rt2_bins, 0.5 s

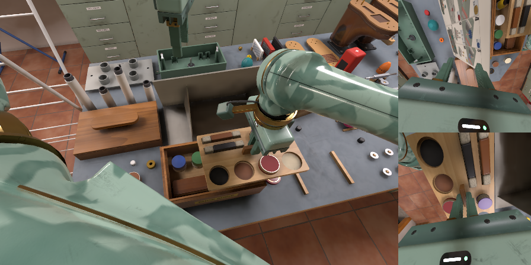R 372 38 177, 1 0 -100, 73 68 1, 9. L 458 295 306, -1 0 -100, -94 -34 1, 52. Base. Head 32 57. Camera 121 37 575, 46 28 -84, 52 -85 0

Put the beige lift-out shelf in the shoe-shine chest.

0 90 186 119 127 128 126 255 128 128 128 128 128 128 136 128 128 128 128 128
